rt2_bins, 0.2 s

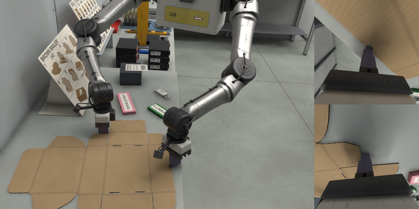R 596 -153 12, 0 -1 -100, -89 -46 1, 0. L 647 168 13, 3 5 -100, -46 -88 -6, 0. Base. Camera 1438 373 762, -80 -29 -53, -37 93 5

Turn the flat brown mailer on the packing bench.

0 146 116 128 128 128 154 254 114 118 127 121 132 154 254 128 128 128
